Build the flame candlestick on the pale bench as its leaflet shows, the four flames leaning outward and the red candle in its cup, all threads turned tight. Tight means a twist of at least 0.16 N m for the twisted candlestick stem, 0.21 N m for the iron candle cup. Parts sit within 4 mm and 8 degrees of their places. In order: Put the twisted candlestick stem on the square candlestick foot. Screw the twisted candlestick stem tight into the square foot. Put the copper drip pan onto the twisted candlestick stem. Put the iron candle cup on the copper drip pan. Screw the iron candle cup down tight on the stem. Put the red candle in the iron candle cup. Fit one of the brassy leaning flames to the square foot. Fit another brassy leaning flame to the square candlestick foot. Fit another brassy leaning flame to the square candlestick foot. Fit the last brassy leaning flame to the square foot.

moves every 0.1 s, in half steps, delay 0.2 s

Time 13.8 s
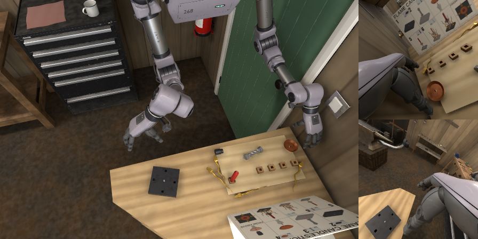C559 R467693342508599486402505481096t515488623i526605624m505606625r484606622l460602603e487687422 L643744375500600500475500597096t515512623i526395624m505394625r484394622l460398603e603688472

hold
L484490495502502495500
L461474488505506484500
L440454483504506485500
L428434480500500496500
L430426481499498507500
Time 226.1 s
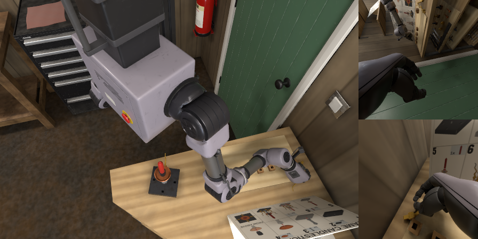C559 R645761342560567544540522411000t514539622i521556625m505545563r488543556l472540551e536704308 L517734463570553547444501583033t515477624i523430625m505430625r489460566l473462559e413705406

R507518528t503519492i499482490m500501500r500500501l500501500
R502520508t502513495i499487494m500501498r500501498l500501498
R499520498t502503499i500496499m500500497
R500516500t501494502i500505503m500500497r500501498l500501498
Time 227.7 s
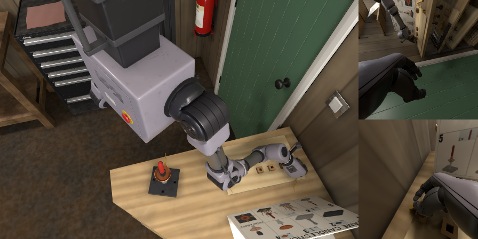C559 R647767348560567544540523411000t515541622i521554624m505544564r488542557l472540552e539705316 L517734463570553547444501583033t515477624i523430625m505430625r489460566l473462559e413705406

R500502487t502513495i499487494m500501498r500501498l500501498
R498504483t501504499i500496499m500500497
R498504483t500494502i500505502m500500497r500501498
R497502481m500500499r500500499
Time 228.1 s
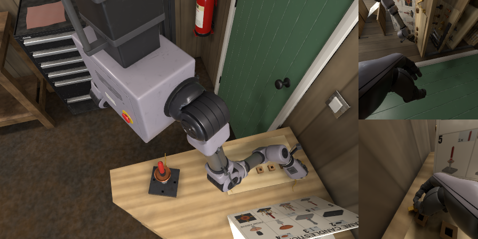C559 R647767345560567544540523411000t514544621i521551623m505545564r488543557l472540551e539705314 L517734463570553547444501583033t515477624i523430625m505430625r489460566l473462559e413705406

R500500482m500500502r500499502l500499502
R500502482t501506498i500494498m500500504r500498503l500499503
R501502484t502516494i499485493m500500503l500499502
R501502488t503519492i499482491m500501500r500500499l500501500
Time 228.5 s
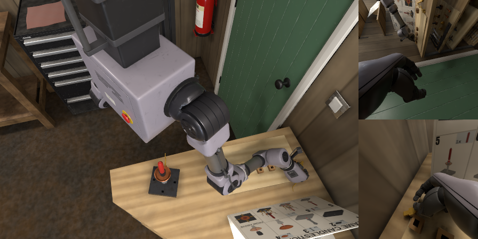C559 R647768341560567544540522411000t514540622i521554624m505544565r488542558l472539552e539704311 L517734463570553547444501583033t515477624i523430625m505430625r489460566l473462559e413705406

Rt502513494i499487493m500500497r500501498l500501498
Rt502503498i500496498m500500497r500501497
Rt501494502i500505502m500500497l500501498
Rt501494502m500501500r500501500l500500499
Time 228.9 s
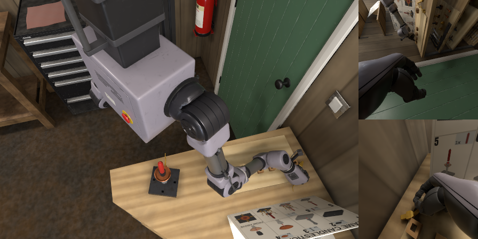C559 R647768340560567544540522411000t513544621i521551623m505545563r488542556l472540552e539704310 L517734463570553547444501583033t515477624i523430625m505430625r489460566l473462559e413705406

R499488498t501495502i501505502m500500501r500500501l500499501
R496460497499498503500t500493501i500506501m500499505r500499504l500498504
R489444492496490504500t501490501i501508501m500500507r500497507l500499505
R479444486488478508500t501490501i501508501m500499509r500499506l500500506
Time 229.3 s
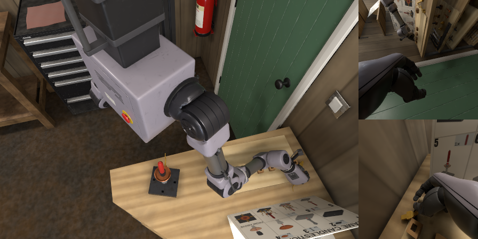C559 R646765340559567544540523411000t514537623i521557625m505544564r488542557l472539552e538704308 L517734463570553547444501583033t515477624i523430625m505430625r489460566l473462559e413705406

R471462483486470512500t500494501m500499507r500499506l500499505
R471480487486468512500i500502500
R481502494489476510500
R496524504496488504500
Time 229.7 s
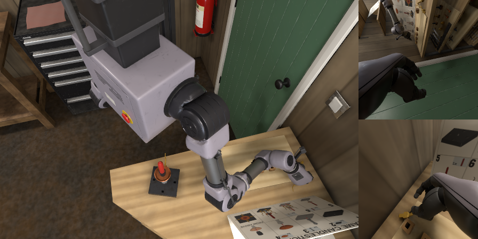C559 R641756337545576547555518418011t514528624i522565626m505543574r489540565l473538559e535701295 L517734463570553547444502583033t515477624i523430625m505430625r489460566l473462559e413705406

R504530509t501501501i500499500
R504516507
Rt501501500
hold
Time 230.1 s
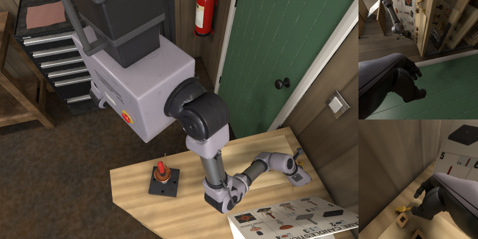C559 R640761338541577548559518421010t515528625i522564626m505543574r489540566l473538559e535701297 L517734463570553547444501583033t515477624i523430625m505430625r489460566l473462559e413705406

hold
R500502500
hold
hold
hold
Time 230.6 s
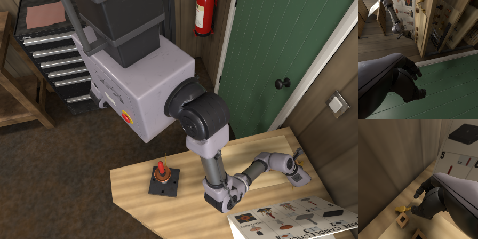C559 R640761338541577548559517421009t515529624i522564626m505543574r489540566l473538559e535701297 L517734463570553547444501583033t515477624i523430625m505430625r489460566l473462559e413705406

R504516504
R511534508498498501500
R511540513
R509536509
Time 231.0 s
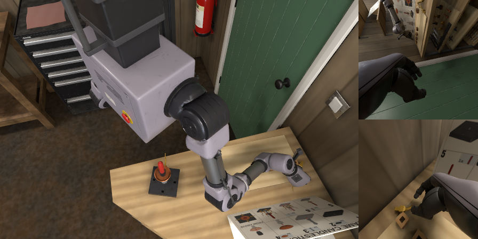C559 R641765338541578548559517421009t515529624i522564626m505543574r489540566l473538559e536702300 L517734463570553547444501583033t515477624i523430625m505430625r489460566l473462559e413705406

R505530506
R505522506
R502510504
R500504500
